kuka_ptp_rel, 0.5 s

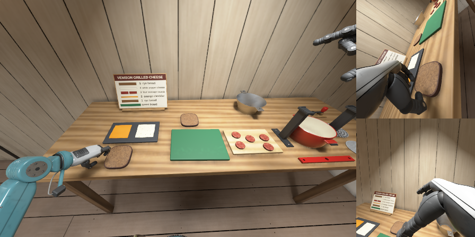R joints 63 65 -8 106 101 -70 38, 468 -288 485, 19 75 -64, 93 8 36, 72, tips 15 -12 123, 16 105 124, 6 44 74. L joints -18 30 31 126 58 -65 -41, 375 396 61, 29 11 -95, -83 53 -19, 19, tips 16 -23 106, 17 -71 107, 6 -44 74. Torso joints 349. Base. Camera 138 12 553, 75 10 -66, 14 -99 0

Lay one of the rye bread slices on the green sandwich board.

R: GRIP(71.8)
L: PTP_REL {A1 0.46, A2 -1.25, A3 -4.55, A4 -6.87, A5 0.86, A6 5.86, A7 -7.76}
L: GRIP(19.9)
